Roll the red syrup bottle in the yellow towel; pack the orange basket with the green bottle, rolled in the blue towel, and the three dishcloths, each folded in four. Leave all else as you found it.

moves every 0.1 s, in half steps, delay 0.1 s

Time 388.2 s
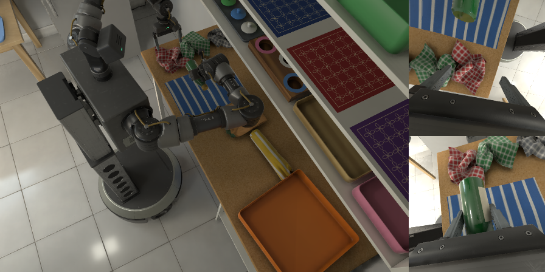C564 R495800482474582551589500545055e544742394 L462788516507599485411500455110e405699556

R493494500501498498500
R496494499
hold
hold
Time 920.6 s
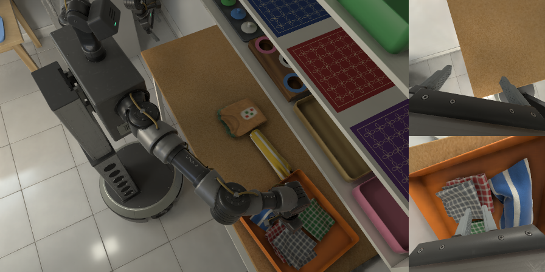C564 R584808300515597481445525580039e518719301 L444794546542590509498511401110e365711570

R484446508502500491519
R478444516504500491500
R472450527508500489513
R465458544511502488500
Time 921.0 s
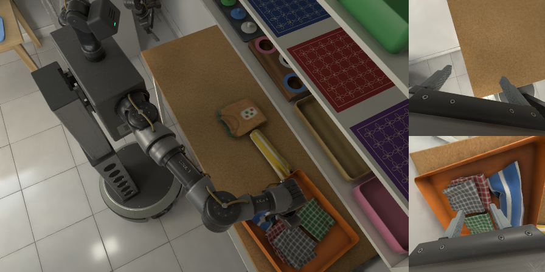C564 R581799302521596482447526581065e513718296 L444794546542590509498511401110e365711570

R455464559514502491512
R454470571514500491500
R449474577516500492509
R449480574515502494500
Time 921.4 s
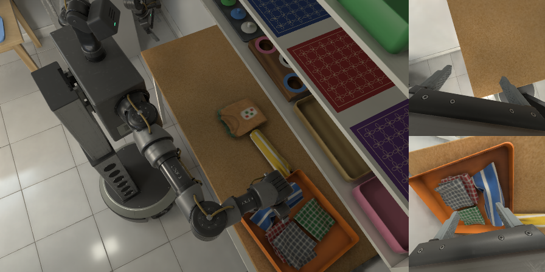C564 R572791314528595491449523583090e504718289 L444794546542590509498511401110e365711570

R447484570512504497508e481488488 Le501500498
R448488566511504498500e489482494
R446492562510504500507e495480496 Le501498498
R450492560509506502500e499478502
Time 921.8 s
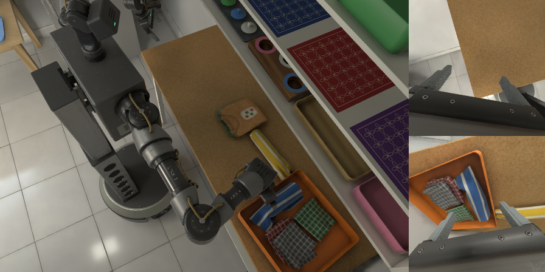C564 R561788329532595499453517586107e499715286 L444794546542590509498511401110e365710570

R453496552506506502503e505482504
R464496541506504502500e505486504
R473500530504502501500e503490502
R486500515
